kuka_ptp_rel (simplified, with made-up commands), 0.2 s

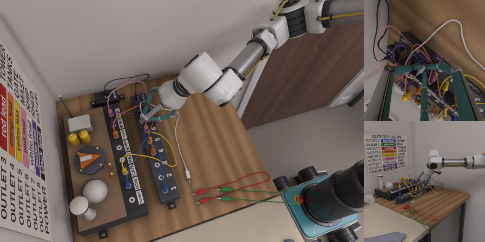R joints 36 48 -48 94 29 -72 -56, 687 -415 59, 49 -21 -85, -1 97 -25, 15, tips 0 -15 199, 10 7 198, -12 7 199. Torso joints 422. Base. Camera 756 39 802, -20 -47 -86, -95 32 5

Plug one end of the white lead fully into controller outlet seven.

PTP_REL {A1 0.90, A2 -0.02, A3 0.19, A4 0.47, A5 0.29, A6 -1.51, A7 0.09}
GRIP(23.1)
SET_thumb({thumb_x 0.0, thumb_y 0.7, thumb_z -1.0})
SET_index({index_x 4.0, index_y 1.8, index_z 0.0})
